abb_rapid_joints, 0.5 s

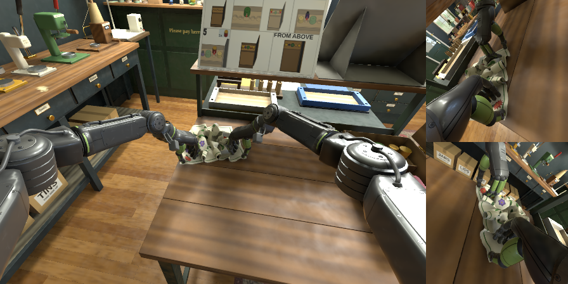R joints 80 15 -93 37 117 -52 -50, 662 -82 15, 0 -2 -100, 50 86 -1, 26, tips 15 25 125, 21 66 125, 4 65 125, -12 66 122, -28 68 109. L joints 86 23 -105 59 110 -40 -28, 631 107 15, 1 1 -100, -58 81 0, 28, tips 15 -25 124, 21 -69 125, 4 -67 125, -13 -67 122, -28 -68 109. Torso joints 357. Base. Head 0 40. Camera 107 25 538, 76 -1 -64, 0 -100 2
T_ROB_R: MoveAbsJ [80.4,15.4,-93.2,36.9,117.1,-51.8,-50.2], vmax, fine, tool0;
T_ROB_R: g_MoveTo 25.8;
T_ROB_R: Set_thumb [14.7,25.0,124.6];
T_ROB_R: Set_index [20.9,66.3,125.1];
T_ROB_R: Set_middle [3.9,65.2,125.1];
T_ROB_R: Set_ring [-12.3,65.6,121.6];
T_ROB_R: Set_little [-27.9,67.7,109.1];
T_ROB_L: MoveAbsJ [86.2,23.4,-104.8,59.4,110.5,-40.2,-27.7], vmax, fine, tool0;
T_ROB_L: g_MoveTo 27.8;
T_ROB_L: Set_thumb [14.6,-25.3,124.4];
T_ROB_L: Set_index [20.7,-68.6,125.0];
T_ROB_L: Set_middle [4.1,-67.4,125.3];
T_ROB_L: Set_ring [-12.7,-67.1,121.5];
T_ROB_L: Set_little [-27.8,-68.4,108.7];
Set_torso [357.1];
Set_base [0.0,0.0,0.0];
Set_head [0.0,40.1];

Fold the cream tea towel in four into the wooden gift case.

T_ROB_R: MoveAbsJ [79.8,13.9,-92.6,34.3,117.4,-52.2,-51.6], vmax, fine, tool0;
T_ROB_R: g_MoveTo 7.4;
T_ROB_R: Set_thumb [15.0,34.8,124.3];
T_ROB_R: Set_index [20.9,57.7,125.3];
T_ROB_R: Set_middle [3.9,55.3,125.2];
T_ROB_R: Set_ring [-12.3,55.7,121.7];
T_ROB_R: Set_little [-27.4,57.7,109.1];
T_ROB_L: MoveAbsJ [85.6,22.3,-104.8,57.8,110.5,-40.6,-28.0], vmax, fine, tool0;
T_ROB_L: g_MoveTo 12.0;
T_ROB_L: Set_thumb [15.4,-34.0,124.6];
T_ROB_L: Set_index [20.7,-61.9,125.5];
T_ROB_L: Set_middle [4.1,-57.6,125.3];
T_ROB_L: Set_ring [-12.7,-57.2,121.6];
T_ROB_L: Set_little [-27.9,-59.6,108.8];
Set_base [0.0,0.1,0.0];
